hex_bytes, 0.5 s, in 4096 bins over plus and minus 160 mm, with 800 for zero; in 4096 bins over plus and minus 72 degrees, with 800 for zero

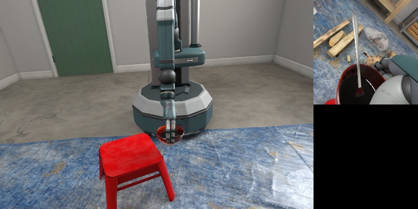R 33 472 722, 0 100 0, -10 0 -99, 96, tips 15 -8 124, 21 122 114, 4 122 115. Camera 761, -3 43 90, 100 7 0

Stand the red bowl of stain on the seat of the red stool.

3818986CF8097FF9070007F480F7F880080080080980D7F2
